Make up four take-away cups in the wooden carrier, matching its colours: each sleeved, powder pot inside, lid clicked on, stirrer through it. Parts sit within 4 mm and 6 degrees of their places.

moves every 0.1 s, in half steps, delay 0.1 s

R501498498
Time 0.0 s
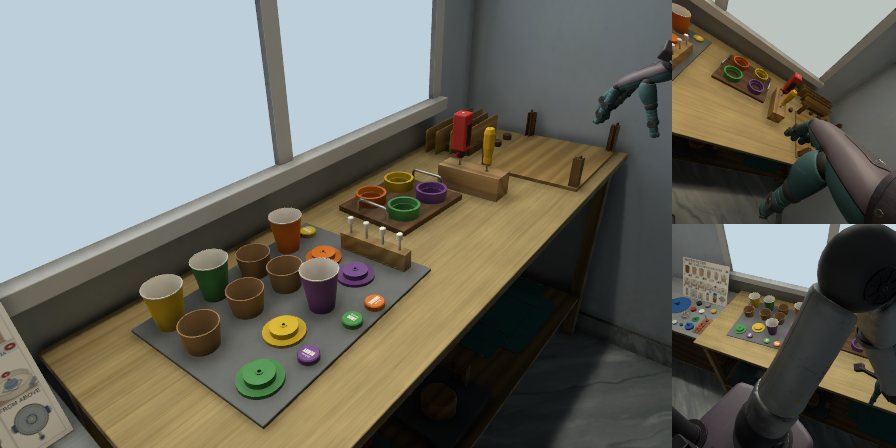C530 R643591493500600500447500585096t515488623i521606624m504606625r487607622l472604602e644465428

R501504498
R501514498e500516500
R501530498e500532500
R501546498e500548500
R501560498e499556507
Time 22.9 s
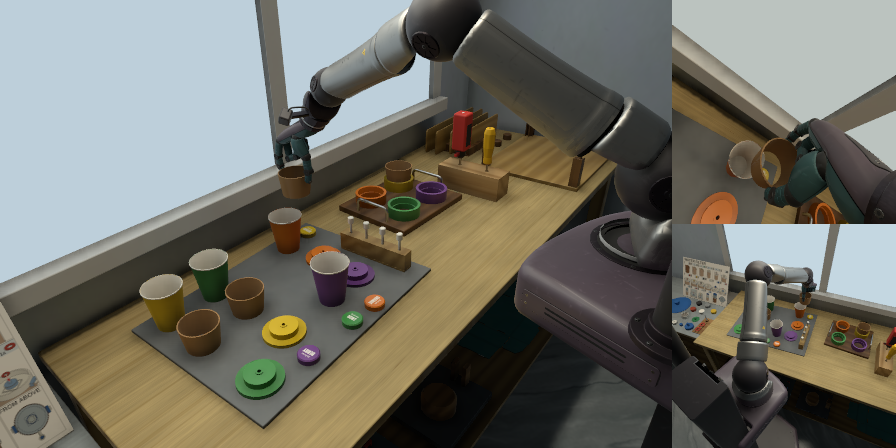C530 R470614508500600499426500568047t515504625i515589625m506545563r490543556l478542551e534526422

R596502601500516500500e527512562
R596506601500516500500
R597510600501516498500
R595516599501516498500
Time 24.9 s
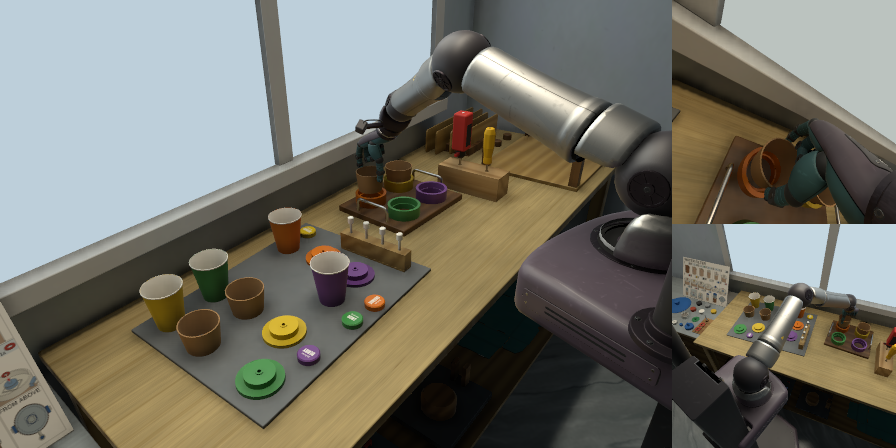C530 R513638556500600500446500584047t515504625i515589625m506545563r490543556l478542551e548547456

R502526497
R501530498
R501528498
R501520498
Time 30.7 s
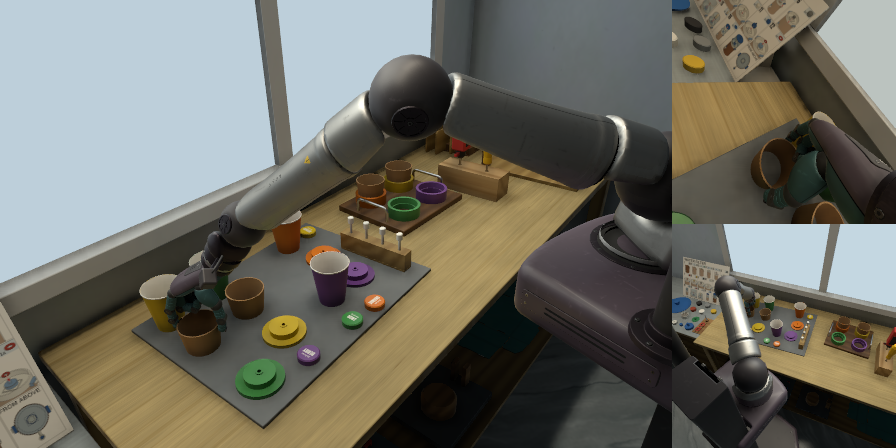C530 R426650420500600500401500515049t515502624i515590625m506544574r490541566l479539559e519543393

Rt500506501i500493501m500500498r500500499l500501499
Rt500510501i500490501m500500497r500500497l501500497
Rm500500497l501501497
Rt500511500i501490500m500500497r500500497
R503494500m500500497r500500497l501500498
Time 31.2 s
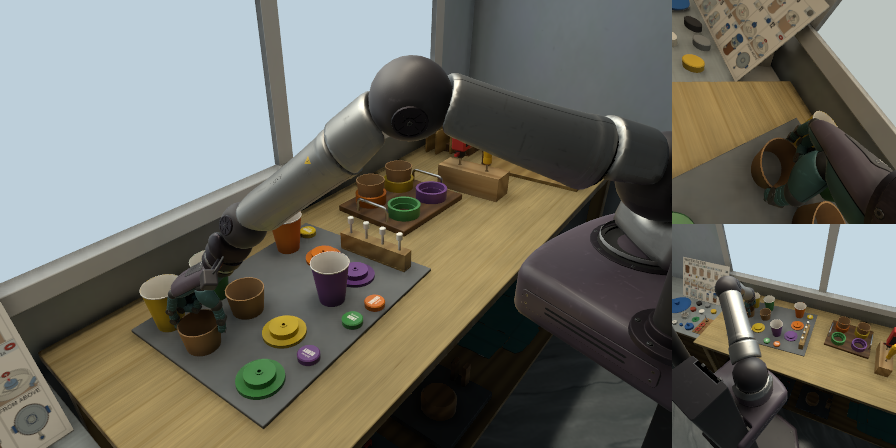C530 R426650420500600500401500515047t515504625i515588626m506544572r490540563l479539557e519543393

R503472500m500500497l500500498
R508442503500502500500m500500497r500500497l500500498
R521410519500504500500
R540396537500508500500m500500497r500501497l500501498
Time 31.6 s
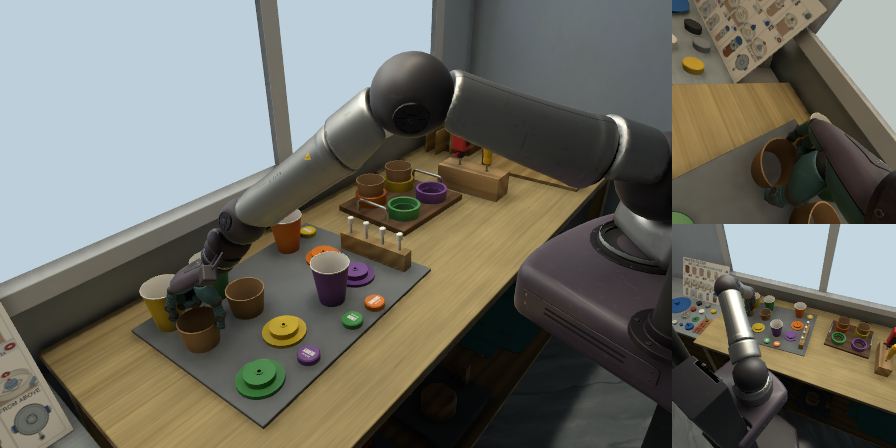C530 R426647421500600500401500516046t515504625i515588626m506544568r491540560l479540554e519541392

R560400560500514500500e542416508
R576414575500518500500m500500497r499501498l500501498
R589434591500520500500
R594450597500522500500
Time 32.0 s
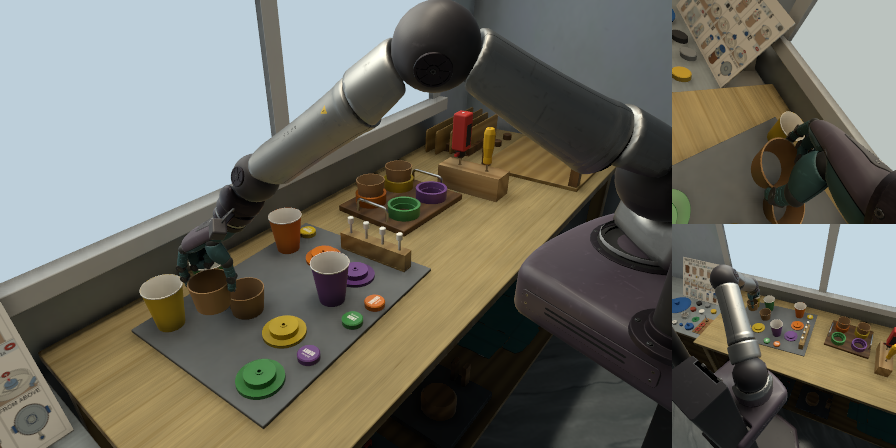C530 R435630429499600500403499522046t515504625i515588626m506544565r490541558l479541552e526527392

R597464600498522499500t501510500m500501499r500501499l500501499
R598474601501522498500e542454544
R600480602501522498500e543460552
R603486602501522498500
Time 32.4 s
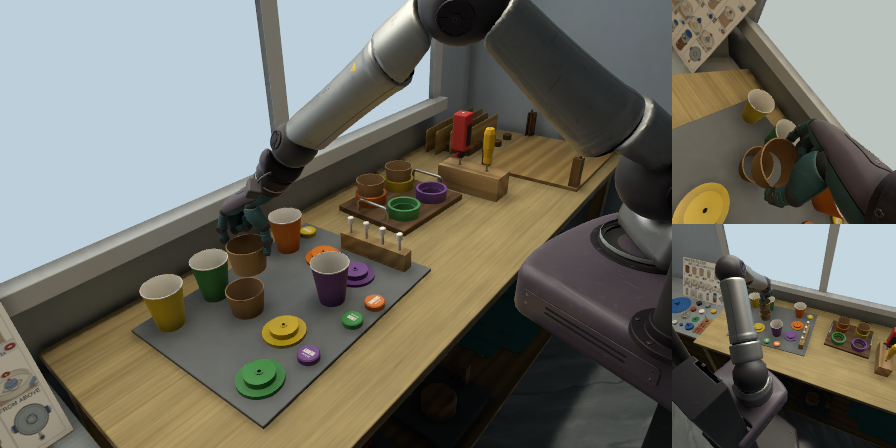C530 R451623446499600500406499535047t515505625i515588626m506545563r490542556l478542551e534516399

R602492604500524500500
R601496601500524500500
R600498602500524500500
R600498602500522500500e540484560
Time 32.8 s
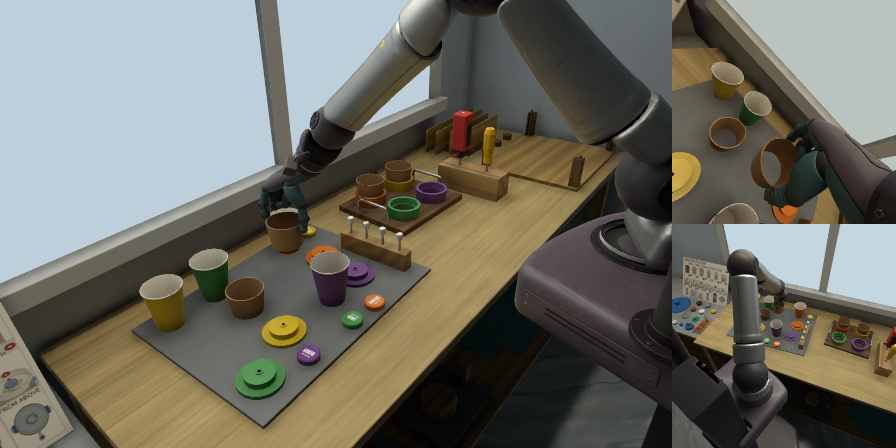C530 R468622464500600500412499548047t515505625i515588626m506545563r490542556l478542551e542511409

R602498604498522499500e538488561
R602498604500524500500
R602498604500524500500
R600500602500524500500
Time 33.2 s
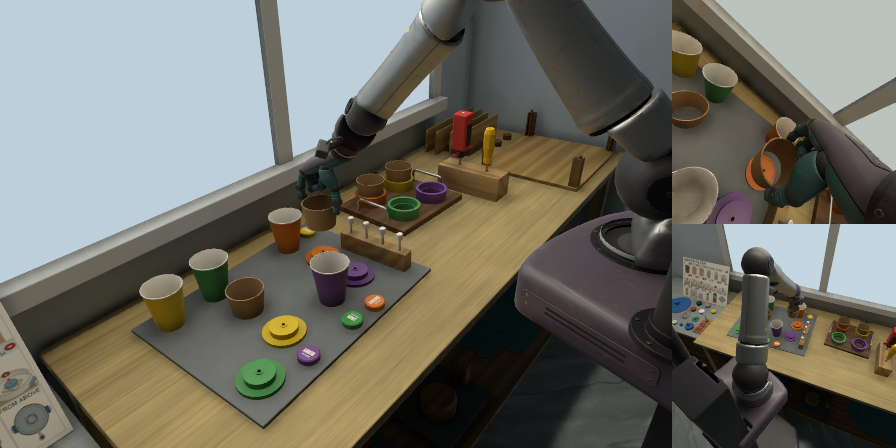C530 R484621482500600500419500559047t515505625i515588626m506545563r490542556l478542551e549508419

R600498602500522500500
R600498602500522500500e530506549
R602498604500524500500e530508549
R603500602500524500500
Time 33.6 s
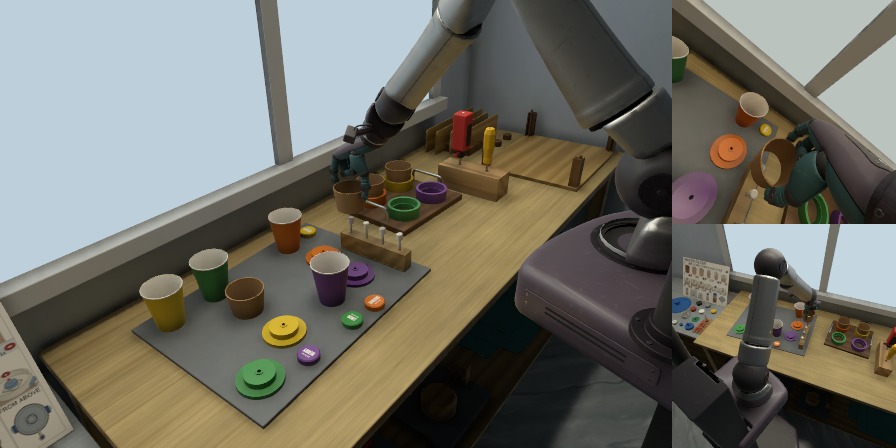C530 R501621500500600500428500570047t515505625i515588626m506545563r490542556l478542551e554508428

R602500604500524500500
R600500602501522498500
R600500602501524498500
R601504601500524500500e517528552
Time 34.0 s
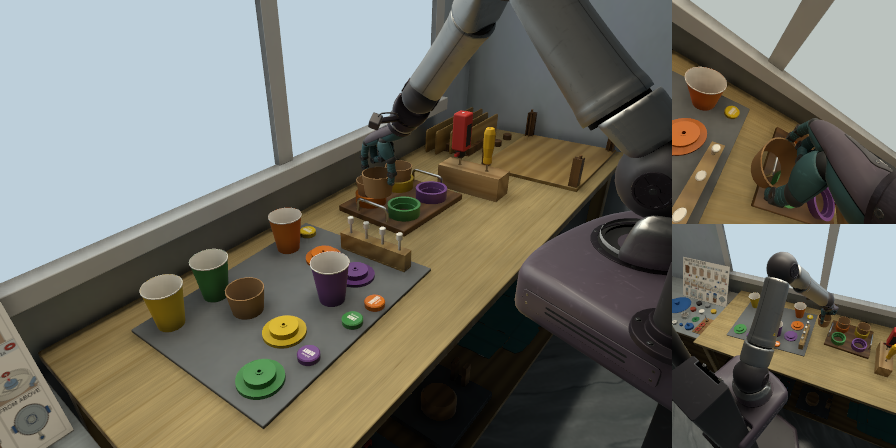C530 R518622518500600500439500579047t515505625i515588626m506545563r490542556l478542551e558510436

R600506602502524501500
R600510602502522501500
R600518602502522501500
R597524600500522500500
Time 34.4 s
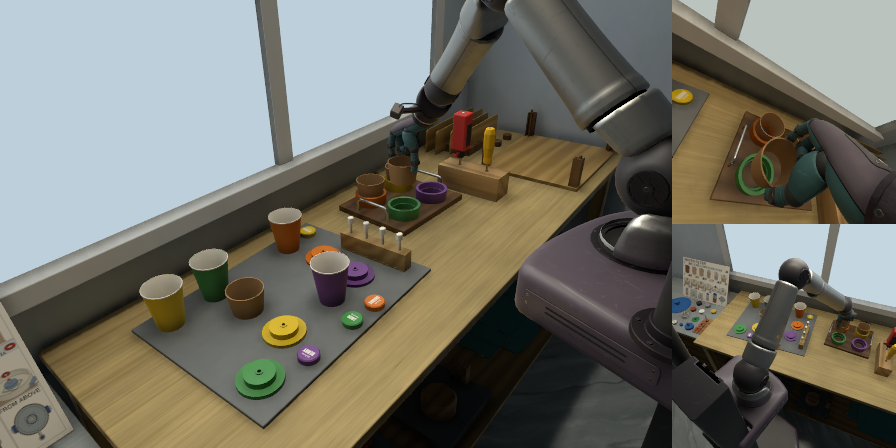C530 R535623535500600500450500587047t515505624i515588626m506545563r490542556l478542551e561516445

R595538596500522500500e518564568
R586550588500520500500e521570567
R566560565502516501500
R542560541503510500500
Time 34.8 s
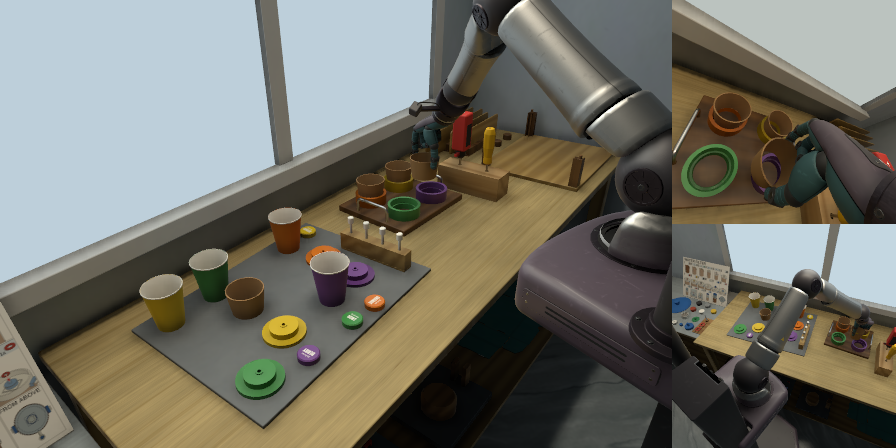C530 R551629552500600499462501592047t515505624i515588626m506545563r490542556l478542551e563526456

R519542518
R506522505
hold
hold
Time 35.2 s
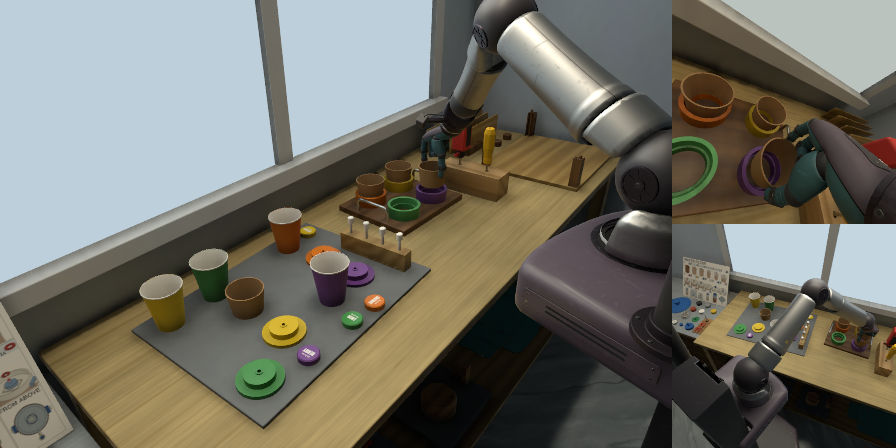C530 R556637558500600500466500594047t515505624i515588626m506545563r490542556l478542551e565533461

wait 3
R500498497
R498498496
hold
hold
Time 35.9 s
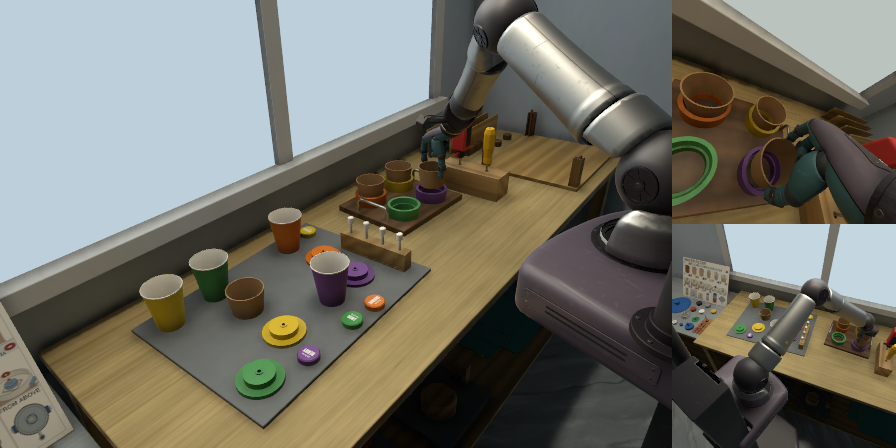C530 R556637558500600500466500594047t515505624i515588626m506545563r490542556l478542551e565533461

hold
R503504500
R503512500501500498500
R503520500
R501526498
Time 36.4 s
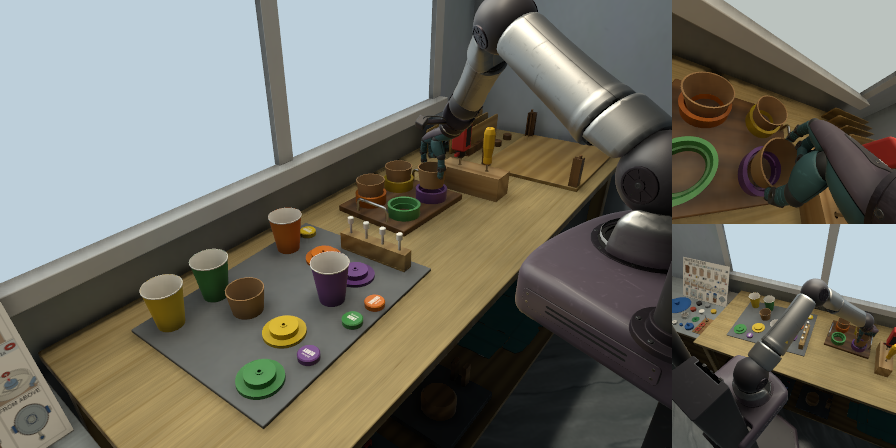C530 R556638558500600501466500594047t515505624i515588626m506545563r490542556l478542551e565534462

R502528497
R502526497
R500518497
hold
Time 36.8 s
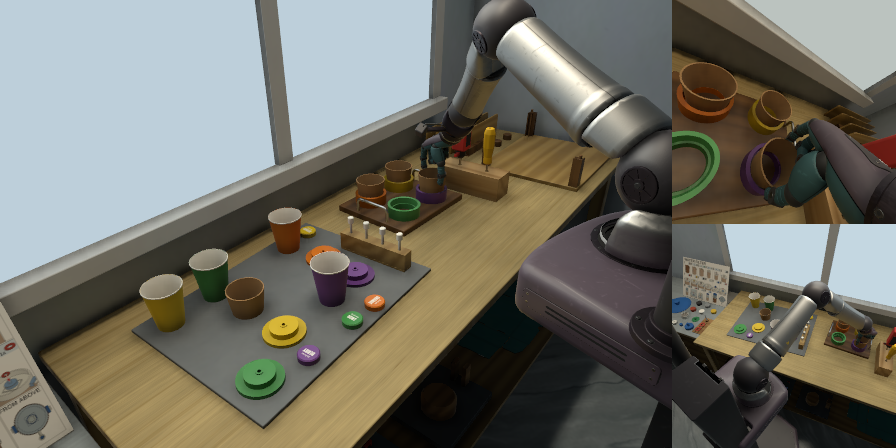C530 R556643558501600501466499594047t515505624i515588626m506545563r490542556l478542551e566536463

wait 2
R501500498t501507500i500493500
Rt500502500i500497500
Rt500499500i500501500
Rt500497500i500503500
Rt500495500i500505500
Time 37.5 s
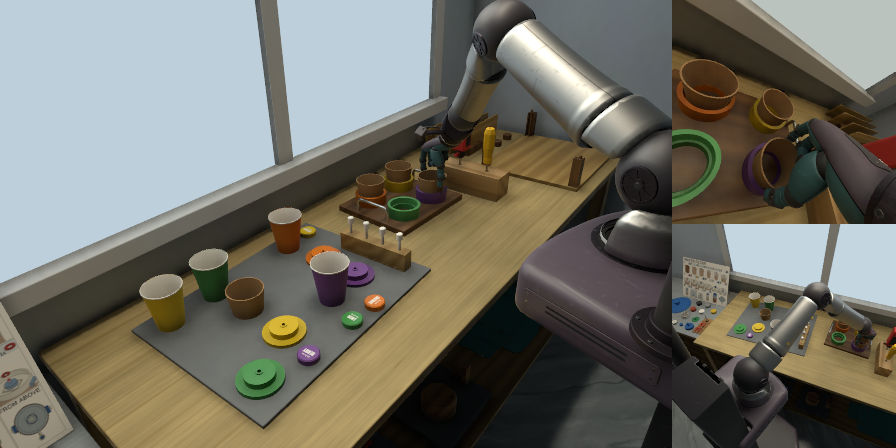C530 R556644558501600501466499594050t515502624i515590625m506545563r490542556l478542551e566537464

R501496498t500492500i500509500m500499505r500500503l501498502
R501474498t500494500i500507500m500498507r500499504l501497503
R498448493t500497500m500498508r500498507l500499504
R482420478500494500500m500500506l500499503e490448464
R461408459500488500500m500501504r500499505
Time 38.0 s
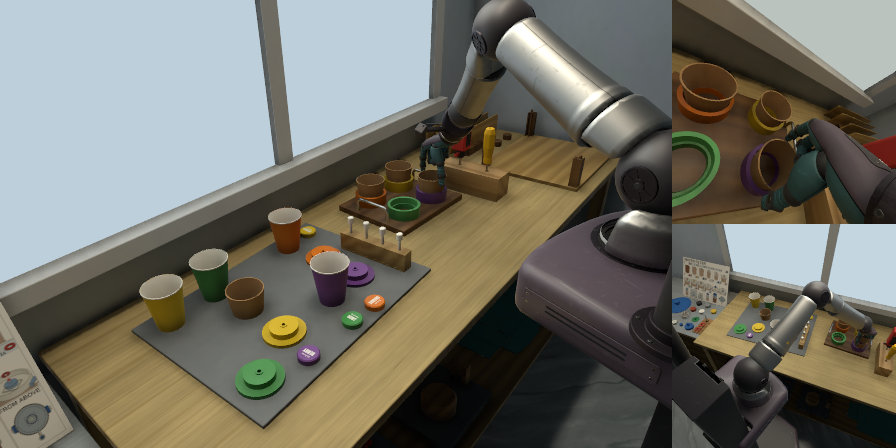C530 R556641558501600501466499594061t515495624i515599625m506543570r490541561l479539554e565535462

R440414437500482500500r500500502l500500502
R424430422500478500500r500500502l500500502
R414450412500474500500m500500501
R411464406500472500500l500500502e491448444
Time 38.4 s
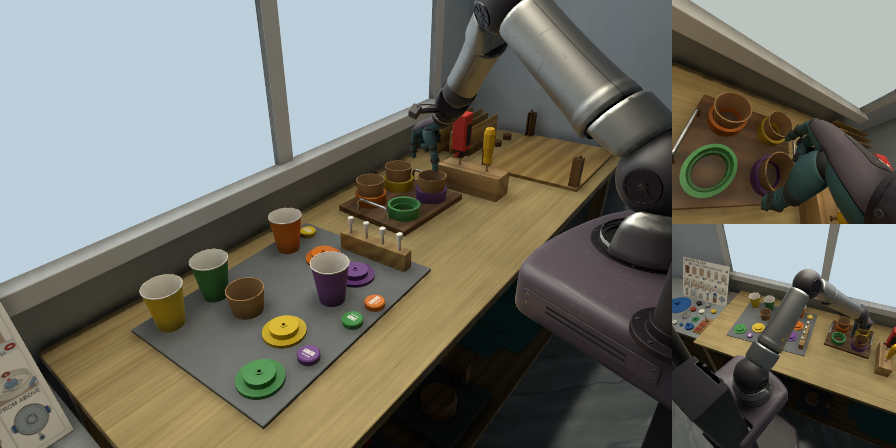C530 R547627549501600502458499591061t515495624i515599625m506544574r490540565l478539557e563523453

R409474405499472502500e494454449
R408480404499472502500l501500502e493460454
R406484403499472502500e491468457
R406490403498472499500e490474458
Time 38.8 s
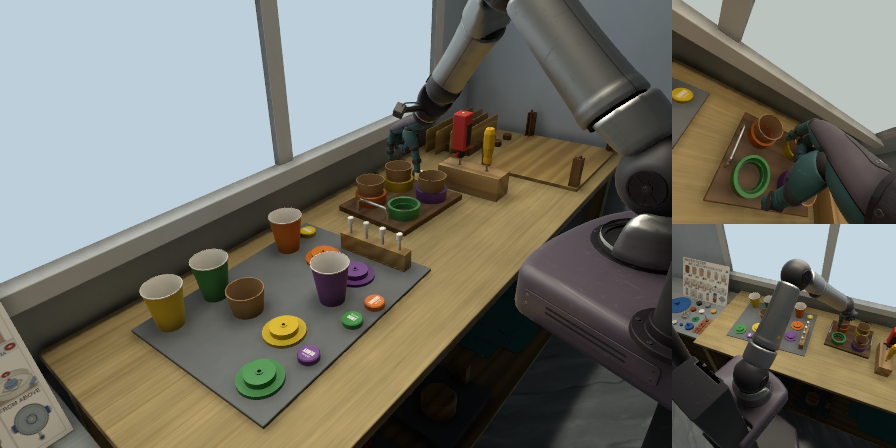C530 R531621533500600502443499582061t515495624i515599625m506544574r490540566l478539559e562514444

R408494404498472499500e487480462
R406496403499472502500
R406496403499470502500
R408498404499470502500
